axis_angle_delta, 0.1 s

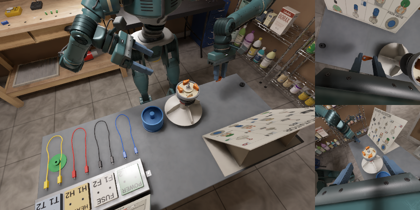R 408 -151 352, 27 78 -56, 94 -33 0, 88. L 442 175 189, 37 2 -93, 7 -100 1, 29. Base. Camera 792 -253 676, -53 17 -83, 35 94 -3

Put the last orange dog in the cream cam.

right position: 0.0 0.0 0.0
left position: 1.1 -4.2 3.4; rotation: 0.00 0.00 -1.00 1.5; gripper: 2.6
